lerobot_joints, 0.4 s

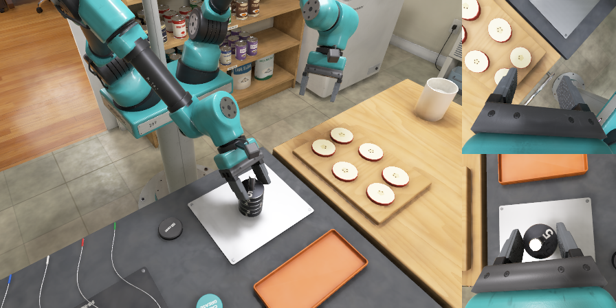R joints -1 35 111 -122 18 -70, 737 -201 84, 67 1 -74, 1 -100 0, 59. L joints -15 30 95 9 39 124, 658 106 161, 25 -49 -84, -88 -47 0, 72. Camera 1078 -550 676, -54 45 -71, 64 77 0
{"right_j1.pos": -1.0, "right_j2.pos": 34.8, "right_j3.pos": 111.2, "right_j4.pos": -122.2, "right_j5.pos": 17.8, "right_j6.pos": -69.9, "right_grip.pos": 62, "left_j1.pos": -15.0, "left_j2.pos": 30.1, "left_j3.pos": 94.5, "left_j4.pos": 8.9, "left_j5.pos": 38.9, "left_j6.pos": 124.1, "left_grip.pos": 76}

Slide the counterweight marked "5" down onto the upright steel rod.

{"right_j1.pos": -1.0, "right_j2.pos": 34.7, "right_j3.pos": 111.1, "right_j4.pos": -122.0, "right_j5.pos": 17.8, "right_j6.pos": -70.1, "right_grip.pos": 76, "left_j1.pos": -15.0, "left_j2.pos": 30.1, "left_j3.pos": 94.5, "left_j4.pos": 8.9, "left_j5.pos": 38.9, "left_j6.pos": 124.1, "left_grip.pos": 76}
